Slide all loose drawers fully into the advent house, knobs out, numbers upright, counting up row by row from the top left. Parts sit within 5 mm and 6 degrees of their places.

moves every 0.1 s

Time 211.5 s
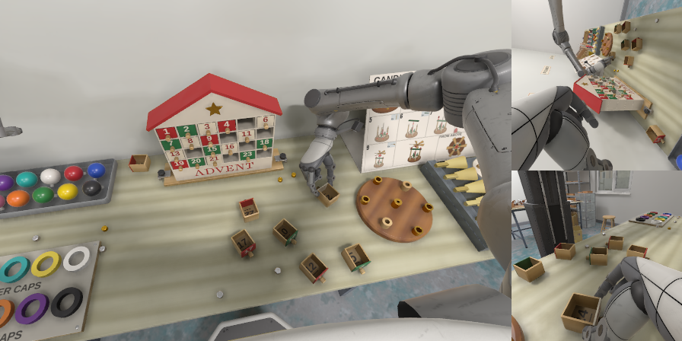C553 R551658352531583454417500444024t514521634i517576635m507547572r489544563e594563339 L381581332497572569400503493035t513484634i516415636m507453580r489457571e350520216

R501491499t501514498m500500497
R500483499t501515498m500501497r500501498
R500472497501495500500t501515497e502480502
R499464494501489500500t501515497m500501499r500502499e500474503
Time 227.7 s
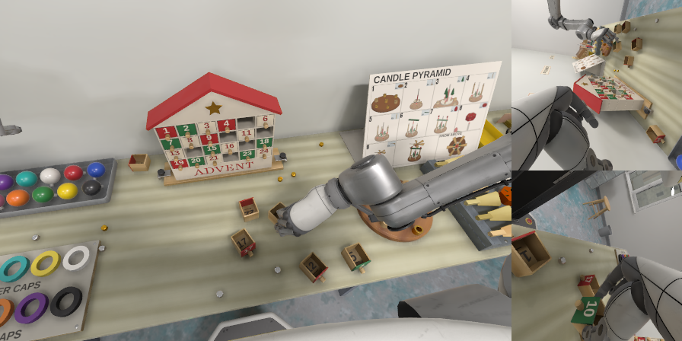C553 R518641320465584540424499435025t514521634i516576635m507549568r489546560e628552316 L381580332497572569400503493035t513484634i516415636m507453580r489457571e350520216

R469474527497510498500t500514497
R466474530497511497500t500514497
R466473531497512497500t500514497
R465472531497512498500t500514498
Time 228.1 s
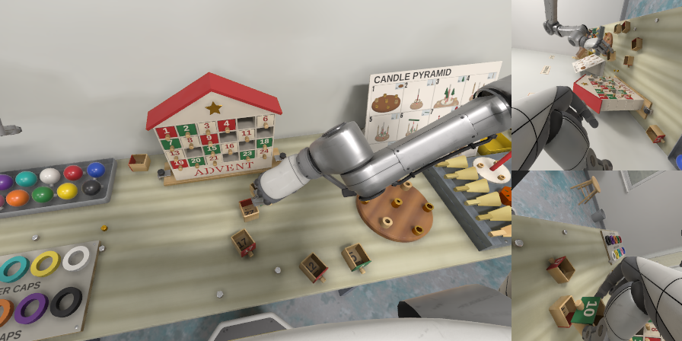C553 R507632331474588541416500446025t514521634i516576635m507549568r489546560e616545327 L381580332497572569400503493035t513484634i516415636m507453580r489457571e350520216

R465473531497512498500t500514498
R466474531497512498500t500514498
R468475530497511498500t500514497
R473478527497509499500t500514497
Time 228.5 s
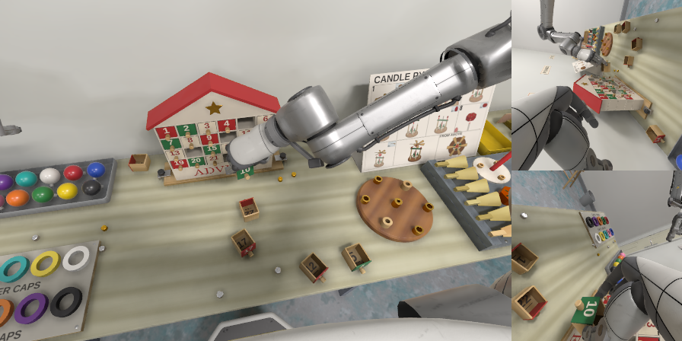C553 R493621344484590539408501461026t514521634i516576635m507549568r489546560e602537336 L381580332497572569400503493035t513484634i516415636m507453580r489457571e351520216

R479483524498507500500t500514497
R487490519499505500500t500514497
R494494514t500514498
R498497507t500514498
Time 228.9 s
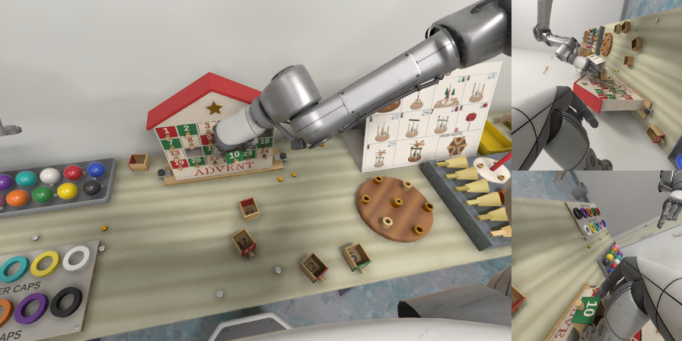C553 R486617353487592538405500468026t514521634i516576635m507549568r489546560e594531339 L381580332497572569400503493035t513484634i516415636m507453580r489457571e351520216

Rt500514498
Rt500514497
R502499499t500514497
Rt500514497
Rt500514497
Rt499514497
R502500499t499514498
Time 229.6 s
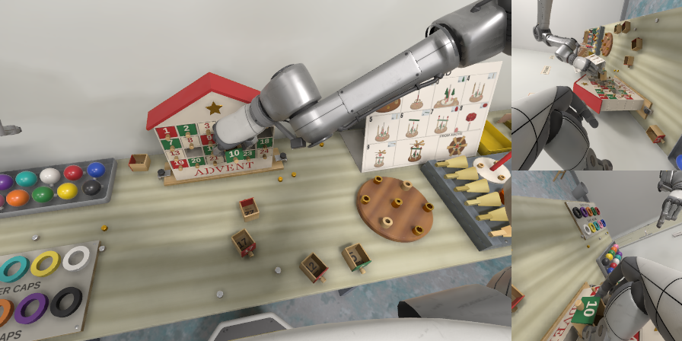C553 R486617353487591538405500468025t514521634i516576635m507549568r489546560e594530339 L381580332497572569400503493035t513484634i516415636m507453580r489457571e351520216

Rt499514498
Rt499514498
Rt499514497
Rt499514497
R501499501t499514497
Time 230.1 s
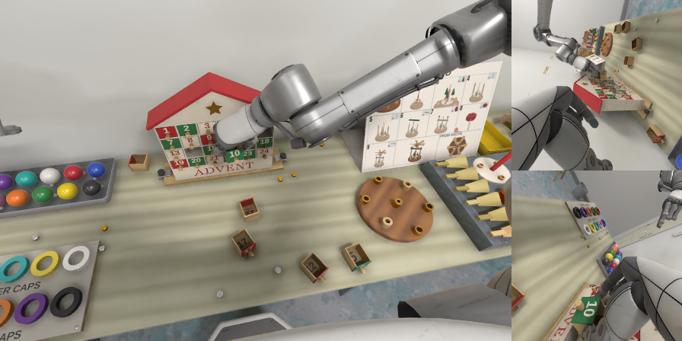C553 R486617353487591538405500468025t514521634i516576635m507549568r489546560e594531339 L381580332497572569400503493035t513484634i516415636m507453580r489457571e351520216

R500499503t499514497
R500498506t499514497
R499498508t499514497
R500499509t499514498
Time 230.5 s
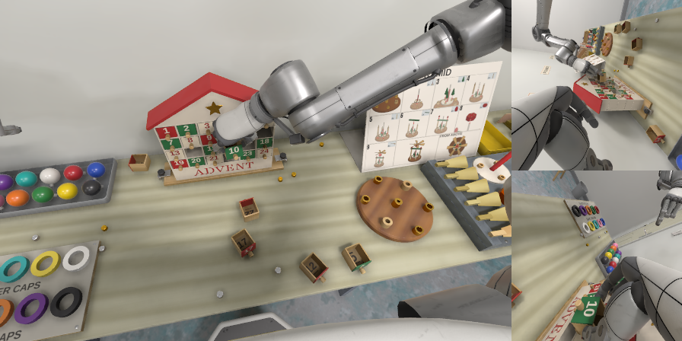C553 R486616356487591538405500468025t514521634i516576635m507549568r489546560e593529339 L381580332497572569400503493035t513484634i516415636m507453580r489457571e351520216

R500499506t499514498
R501498504t499514498
R501497502501501500500t499514497
R501499501503503501500t499514497
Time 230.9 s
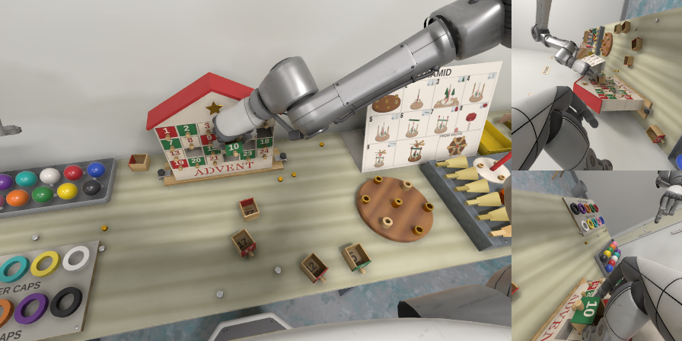C553 R485616358488591539405501469026t514521634i516576635m507549568r489546560e592528339 L381580332497572569400503493035t513484634i516415636m507453580r489457571e351520216

R499501499506506502500t499514497
R498503499509509503500t499514497
R497504500511511503500t499514497
R497503502509509503500t499514497
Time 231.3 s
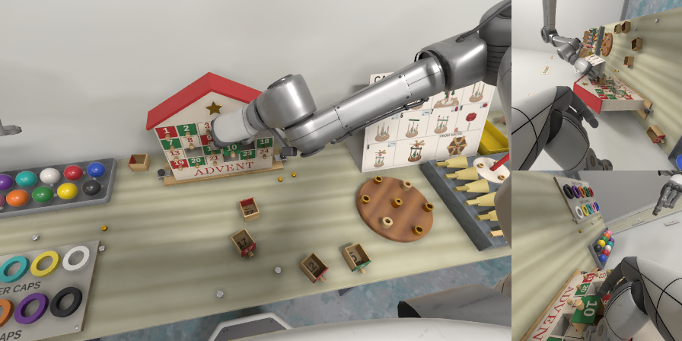C553 R484617359490585551402500481025t514521634i516577635m507549568r489546560e596542339 L381580332497572569400503493035t513484634i516415636m507453580r489457571e351520216

R497502504506506502500t499514497
R498501507504503501500t498514498
R498501510t498514498
R498501512t498514497
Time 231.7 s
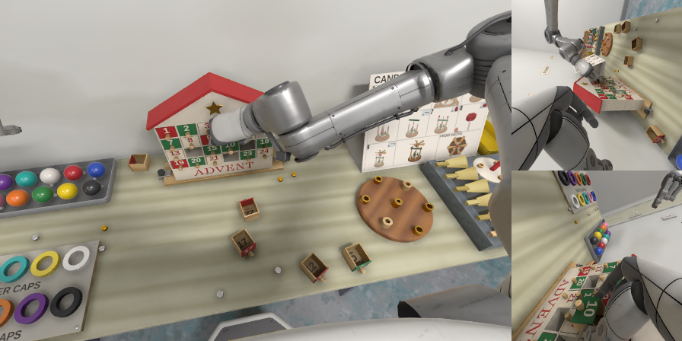C553 R483618362492583555401500485025t514521634i516576635m507549568r489546560e595548340 L381580332497572569400503493035t513484634i516415636m507453580r489457571e351520216

R499500511t498514497
R500499507t498514497
Rt498514497
R501499500t498514497
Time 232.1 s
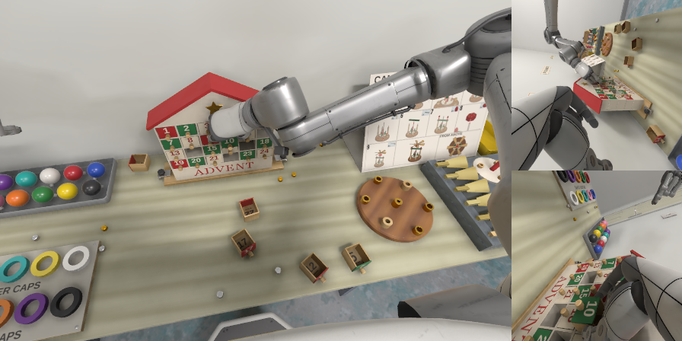C553 R482618366491583555401500485025t514521634i516576635m507549568r489546560e595548340 L381580332497572569400503493035t513484634i516415636m507453580r489457571e351520216

Rt498514497
Rt498514497
Rt499507499i501493499
Rt500500501i500499500
Rt500499500i500501500
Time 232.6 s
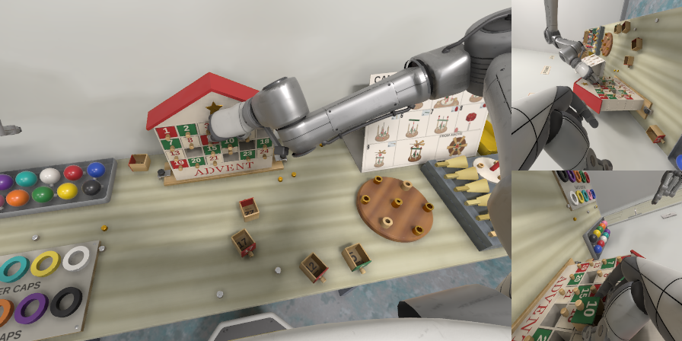C553 R482618366491583555401500485027t514520634i516577635m507549568r489546560e595548340 L381580332497572569400503493035t513484634i516415636m507453580r489457571e351520216

hold
Rt500500499i500501500
Rt500499500i500501500
Rt499497500i500503500
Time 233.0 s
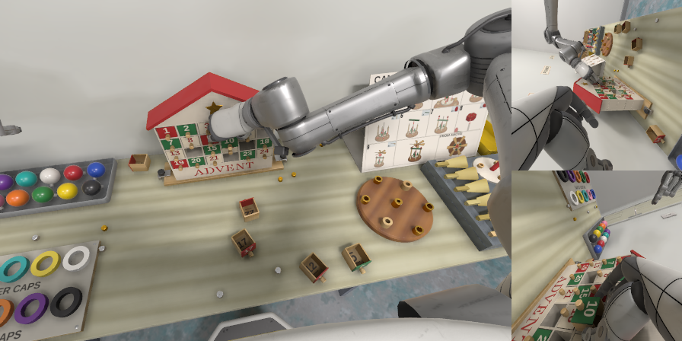C553 R482618366491583555401500485029t513519634i516579635m507549568r489546560e595548340 L381580332497572569400503493035t513484634i516415636m507453580r489457571e351520216

Ri500503500
Rt500499500i500504500m500499504r500499503
Rm500498507r500498506
R501499496t500499500i500504500m500498508r500497507
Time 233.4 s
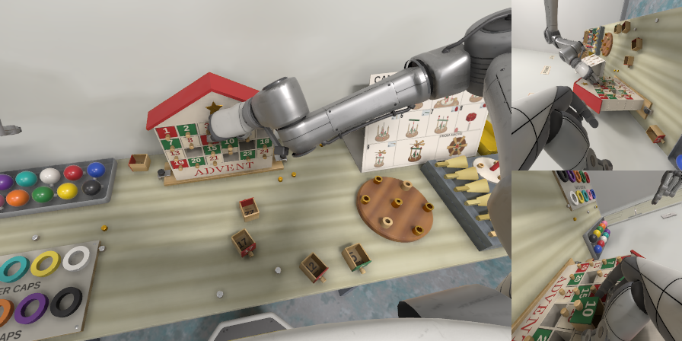C553 R482618366491583555401500485032t513517634i516583635m507547571r489545563e594548340 L381580332497572569400503493035t513484634i516415636m507453580r489457571e351520216

R502499490m500499508
R504500483r500499505
R505501477m500501504r500500504e504505498
R503504477e499508500
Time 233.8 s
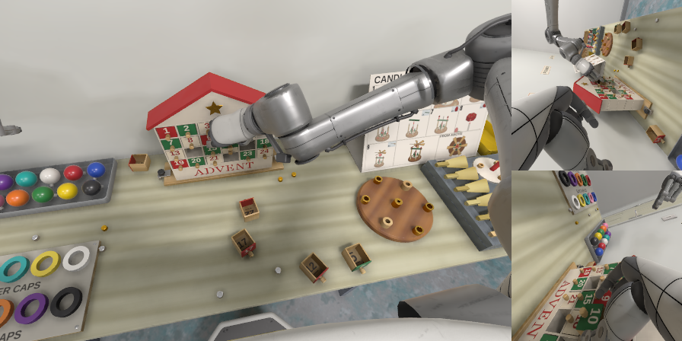C553 R483618360491583555401500485034t513516634i516585635m507547579r489543570e596549339 L381580332498572569400503493035t513484634i516415636m507453580r489457571e351520216

R498508481e494510502
R491510486e489514504
R485509492e483513506
R484507496
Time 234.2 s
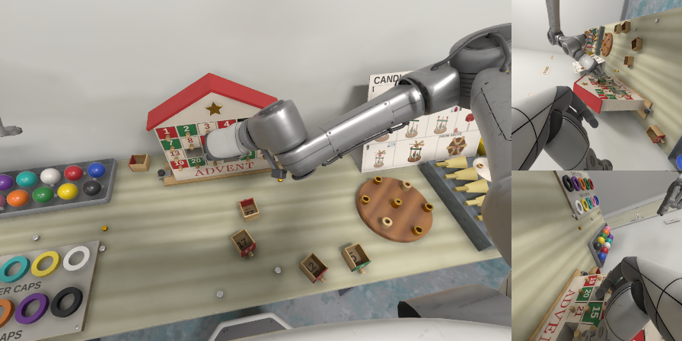C553 R480622354491583555401500485035t513516634i516586635m507547580r489543571e592555341 L381581332497572569400503493035t513484634i516415636m507453580r489457571e351520216

R487503499
R492500503
R496499508
R498499512
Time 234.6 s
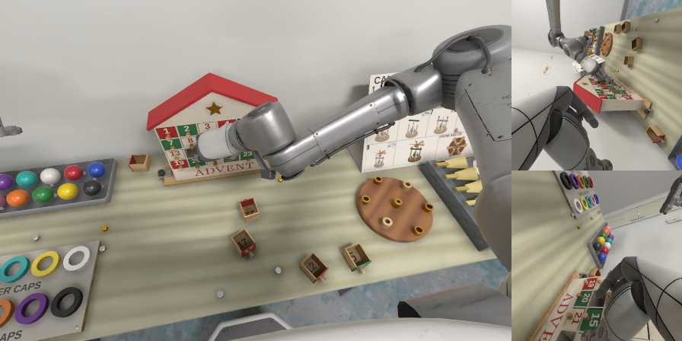C553 R476623356492583555401500485035t513516634i516586635m507547580r489543571e588556342 L381581332497572569400503493035t513484634i516415636m507453580r489457571e351520216

R499498513
R499499512
R499499510
R500499507
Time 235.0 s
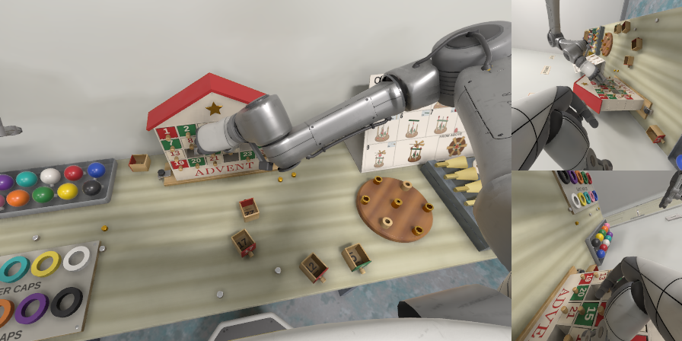C553 R475623361492583555401500485035t513516634i516586635m507547580r489543571e587554343 L381581332497572569400503493035t513484634i516415636m507453580r489457571e351520216

hold
hold
R501499502
Rt500500501
hold
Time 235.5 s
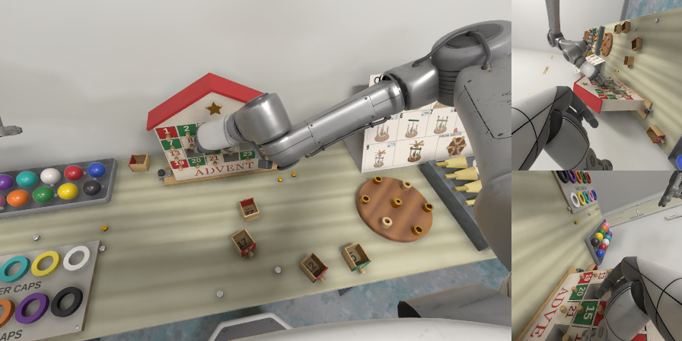C553 R474623361492583555401500485034t513516634i516586635m507547580r489543571e587554343 L381581332497572569400503493035t513484634i516415636m507453580r489457571e351520216

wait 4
Rt500499500
R502499499t499496500i500503500
R503498493500500500500
R507496487t499495499i500502500
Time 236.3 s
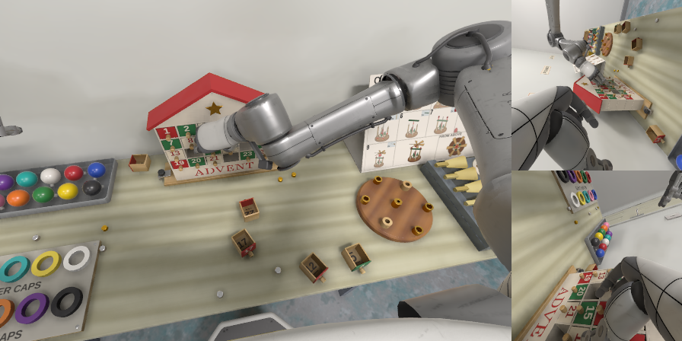C553 R475623360492583555401500486037t513514634i516588635m507547580r489543571e587554343 L381581332498572569400503493035t513484634i516415636m507453580r489457571e351520216

R512493483t500499499
R522493479
R533496474t500501500
R542501470e538500483
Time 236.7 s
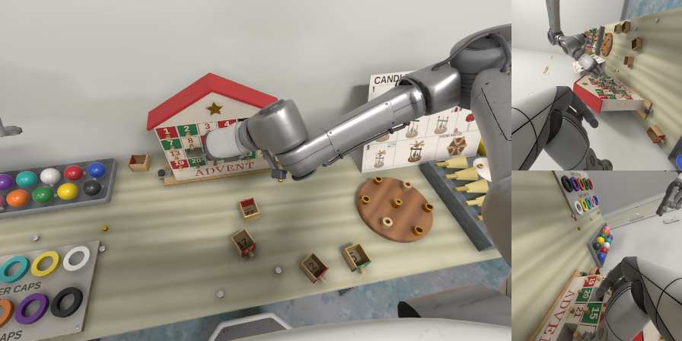C553 R483621352492583555401500485039t512513633i516588635m507547580r489543571e596554339 L381581332498572569400503493035t513484634i516415636m507453580r489457571e351520216

R546504469500499500500
R549506468501498500500
R549507468502498500500
R548507468502497500500e539486472
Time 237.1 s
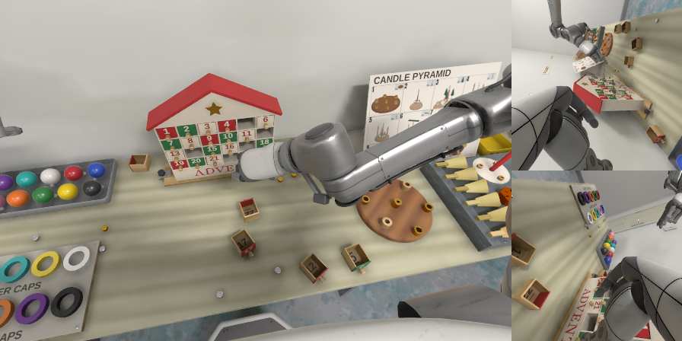C553 R502623339490582557401500483039t512513634i516588635m507547580r489543571e614557328 L381581332498572569400503494035t513484634i516415636m507453580r489457571e351520216

R545506470502497500500e524458483
R544506471503496500500e515448487
R546507470503496500500e518456482
R549508468502495500500e527472469
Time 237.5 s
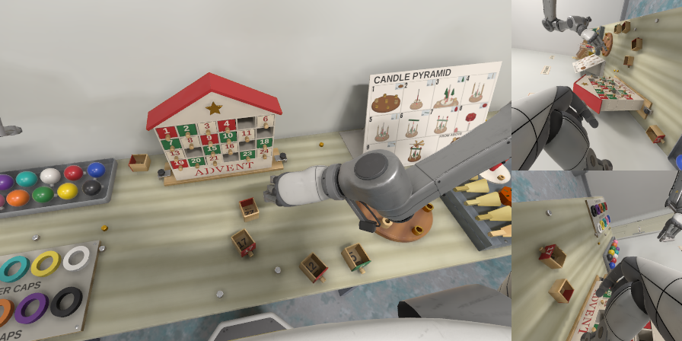C553 R520625328486579560402499478039t512513634i516588635m507547580r489543571e624541320 L381581332498572569400503493035t513484634i516415636m507453580r489457571e351520216

R551507467502495500500e538485454
R551507467503495501500e547497436
R550507467504495501500e547497426
R549507468504494501500e535488429
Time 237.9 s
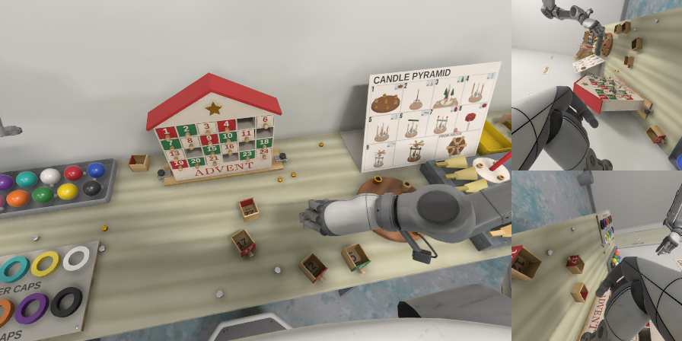C553 R539627315480575563404499472039t512513634i516588635m507547580r489543571e641538296 L381580332498572569400503494035t513484634i516415636m507453580r489457571e350520216

R545508471503495500500
R543509474502496499500
R539508476501497499500
R537508478500497499500
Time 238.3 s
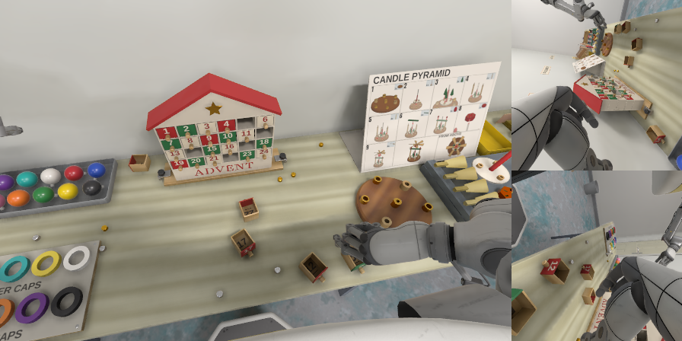C553 R556630303476572566406499466038t512513634i516588635m507547580r489543571e648529276 L381581333498572569400503493035t513484634i516415636m507453580r489457571e350520217

R531511482
R523516487
R514520492
R506520496
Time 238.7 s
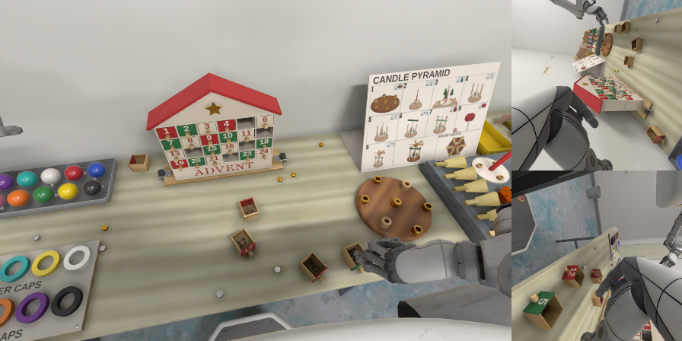C553 R565636298475572565407500464038t512513634i516588635m507547580r489543571e648527272 L381581333497572569400503493035t513484634i516415636m507453580r489457571e350520217

R502514498500500500500
hold
hold
hold
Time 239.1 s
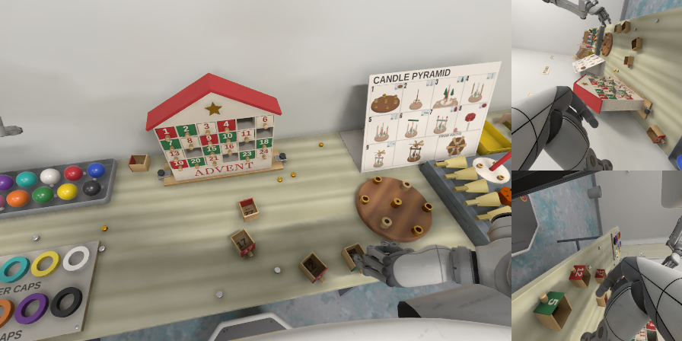C553 R566639297475572565407500464038t512513634i516588635m507547580r489543571e648530275 L381581333497572569400503493035t513484634i516415636m507453580r489457571e350520217

hold
hold
hold
R499500500
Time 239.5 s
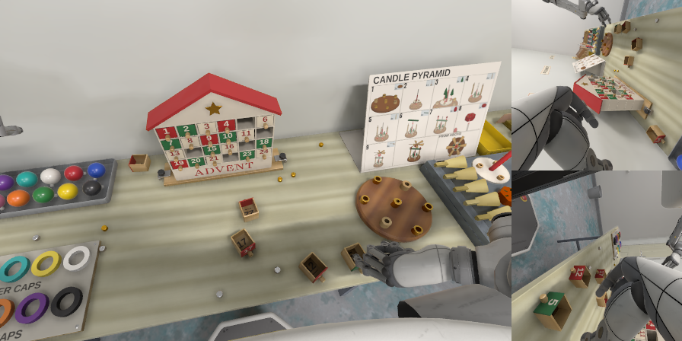C553 R566639297475572565407500464038t512513634i516588635m507547580r489543571e648530275 L381581333497572569400503493035t513484634i516415636m507453580r489457571e350520217

hold
hold
R500506499
R501513498
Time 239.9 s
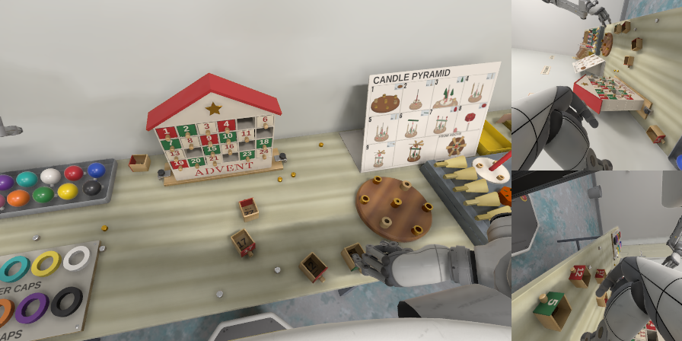C553 R566640298475572565407500465038t512513634i516588635m507547580r489543571e648531276 L381581333497572569400503493035t513484634i516415636m507453580r489457571e350520217

R501522498
R501529499i500498500
R500530499t500503500i500495500
R500527499t501507500i500491500
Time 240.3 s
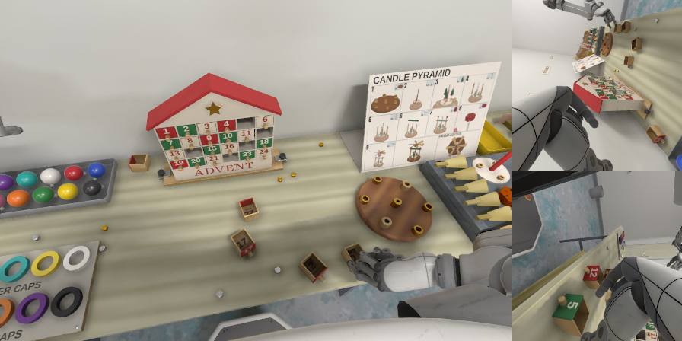C553 R566651297475572565407499464037t513513634i516586635m507547580r489543571e647542284 L381581333497572569400503493035t513484634i516415636m507453580r489457571e350520217

R501521498t501509500i500490500
R501515498t501509500i500493500
R500507499t501508500i500495500
Rt499498500i500497500
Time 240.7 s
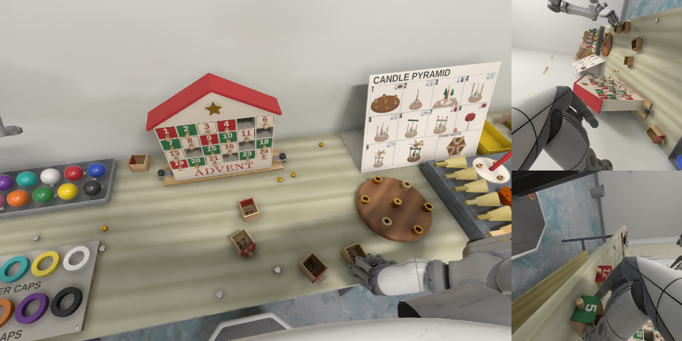C553 R566658297475572565407499464026t514521634i516579636m507547580r489543571e646548288 L381581333497572569400503493035t513484634i516415636m507453580r489457571e350520217

Rt499503499i501491498m500500498r500500498
Rt500508498i502486497m500500496r500500497
Rt501512498r500500497
Rt501516498i501487498m500500497r500500497
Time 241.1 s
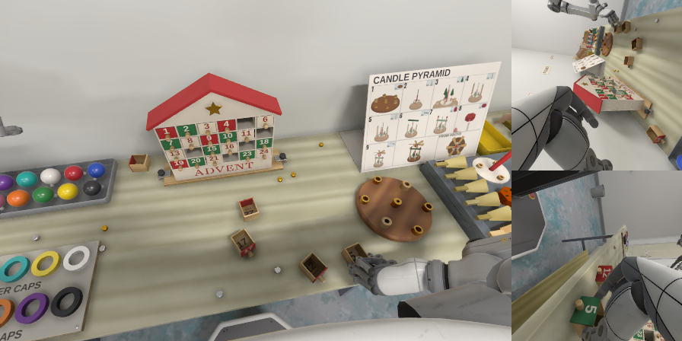C553 R566658297475572565407500464026t514520634i517576635m507547577r489543569e646548288 L381581333497572569400503493035t513484634i516415636m507453580r489457571e350520217

Rt501515498m500500497r500500497
Rt501515497m500500497r500500497
R500500499t501514498i502486497m500500497r500501497
Rt501514498m500500497r500501497
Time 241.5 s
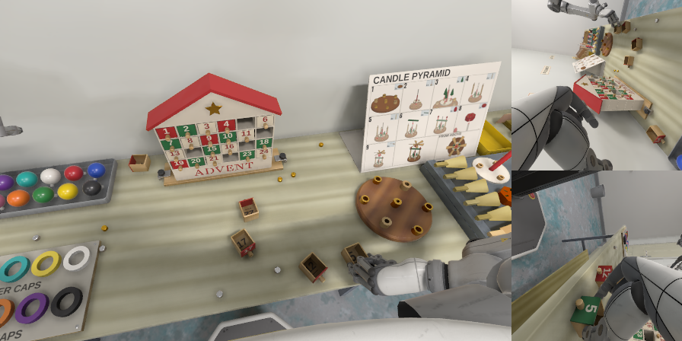C553 R566658297475572565407500464025t514521634i516576636m507547573r489544565e646548288 L381581333497572569400503493035t513484634i516415636m507453580r489457571e350520217

R500499499t501514498m500500497r500501497
R501492499t501514498m500500497r500501497
R500484500t501514497m500500497
R495473503t501514497m500501498r500501498
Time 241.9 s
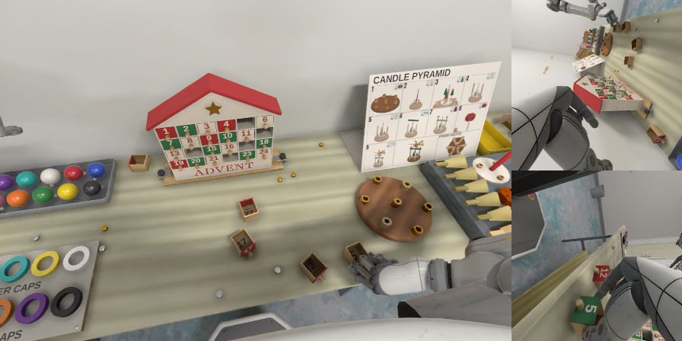C553 R566655297475572565407500464025t514521634i517576636m507547569r489545561e646545286 L381581333497572569400503493035t513484634i516415636m507453580r489457571e350520217

R489466508499500499500t501514497m500501498r500502499
R479463517t501514498
R470466524498500499500t501514498
R464470529497500500500t501514498
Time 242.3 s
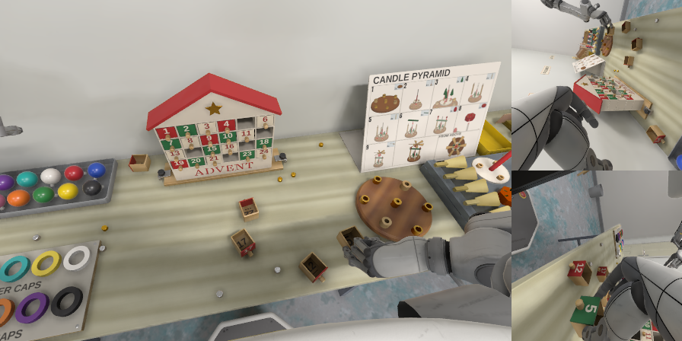C553 R558641304476573564407501465025t514521634i517576636m507548567r489547560e647536283 L381581333497572569400503493035t513484634i516415636m507453580r489457571e350520217

R460473533497501500500t501514498
R458475534498501500500t501514498e490511527
R457475533498501500500t501514497e482505540
R458476533498500499500t501514497
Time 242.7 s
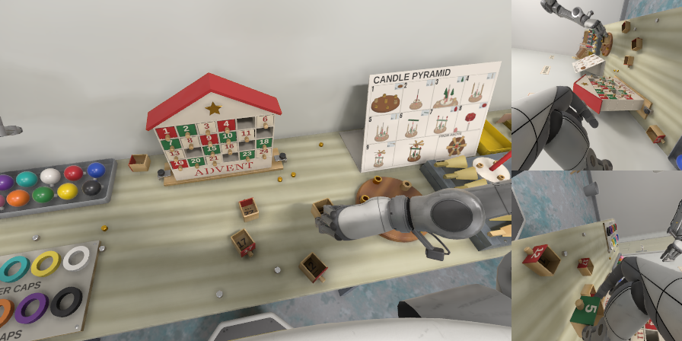C553 R541630317477577560406499465025t514521634i517576636m507548567r489547560e643538294 L381580333497572569400503493035t513484634i516415636m507453580r489457571e350520217

R458476534498501499500t501514497
R459476534498501499500t501514498
R459476534499501499500t501514498
R459476534499501499500t501514498
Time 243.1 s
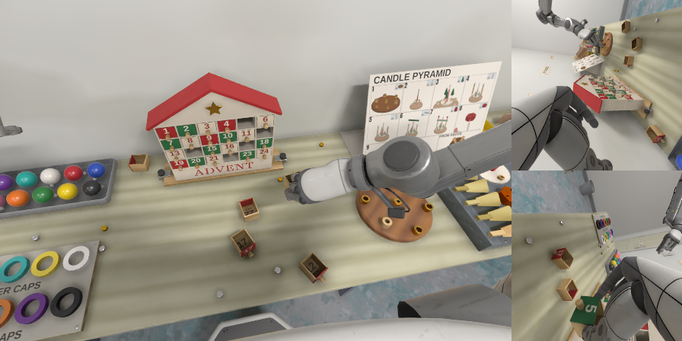C553 R524621331479580557406500466025t514521634i517576636m507548567r489547560e629531313 L381581332497572569400503493035t513484634i516415636m507453580r489457571e350520216

R459475534498501499500t501514498e455471537
R460475534498501499500t501514498e455470531
R461476534498501499500t501514497
R466479531t501514497
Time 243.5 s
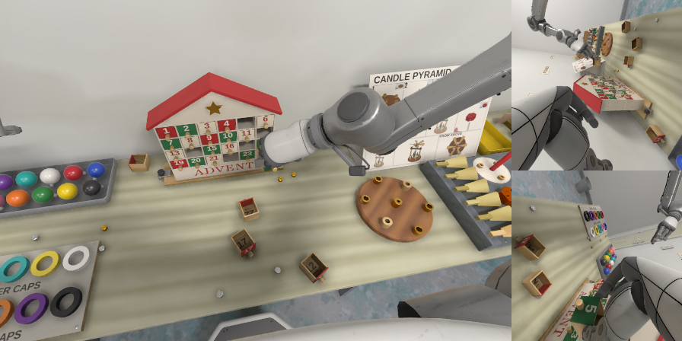C553 R507611345481582554406500467025t514521634i517576636m507548567r489547560e611518326 L381580332497572569400503493035t513484634i516415636m507453580r489457571e351520216

R473484527499501500500t501514497
R483490521t501514498
R491494515t501514498
R497497508
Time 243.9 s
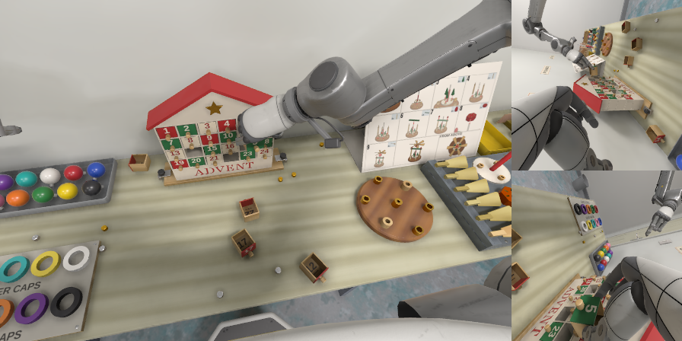C553 R499606354482583553405500467025t514521634i517576636m507548567r489547560e602514330 L381580332497572569400503493035t513484634i516415636m507453580r489457571e351520216

hold
hold
hold
hold
R502499499
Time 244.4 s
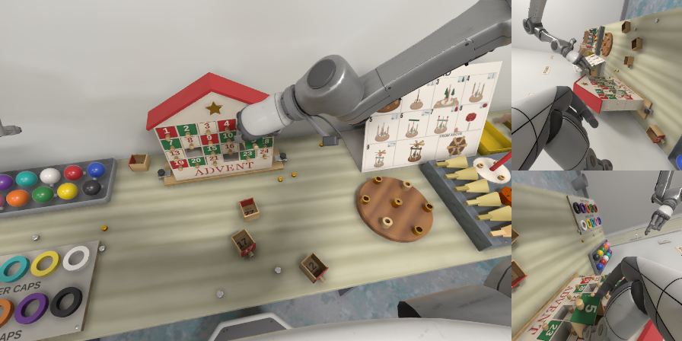C553 R498606355482583553405500467025t514521634i517576636m507548567r489547560e602515331 L381580332497572569400503493035t513484634i516415636m507453580r489457571e351520216

R503499499
hold
hold
hold
R500499501
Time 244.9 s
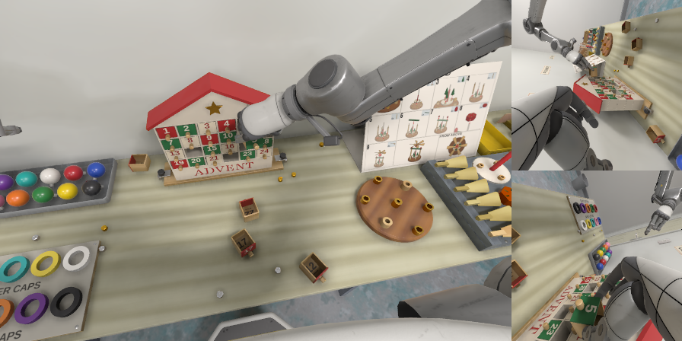C553 R499606355482583553405500467025t514521634i517576636m507548567r489547560e602515330 L381580332497572569400503493035t513484634i516415636m507453580r489457571e351520216

R500499504
R499499507
R499499509
R500499508
